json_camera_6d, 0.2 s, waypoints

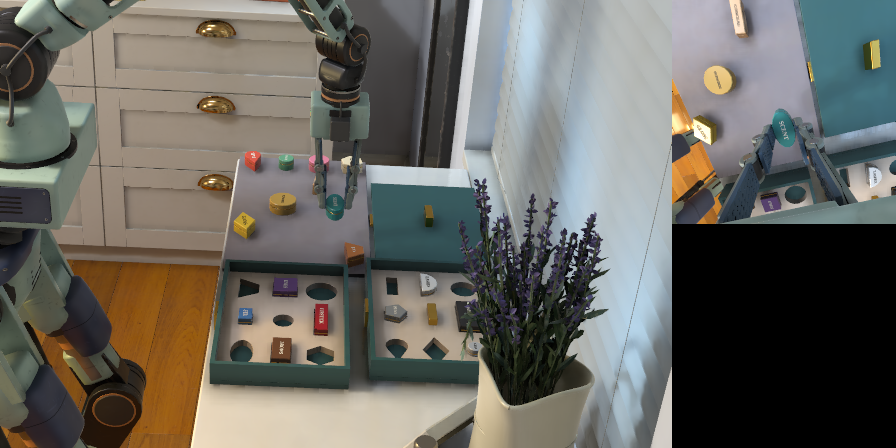R -1 -50 1897, -4 85 52, 100 3 4, 31. Base. Camera 1015, 5 -86 -51
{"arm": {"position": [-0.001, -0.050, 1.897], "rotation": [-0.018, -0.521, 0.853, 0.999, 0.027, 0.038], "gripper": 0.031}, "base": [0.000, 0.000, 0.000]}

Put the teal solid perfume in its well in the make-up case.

{"arm": {"position": [-0.020, -0.024, 1.852], "rotation": [-0.018, -0.513, 0.858, 0.999, 0.033, 0.041], "gripper": 0.027}, "base": [0.000, 0.000, 0.000]}
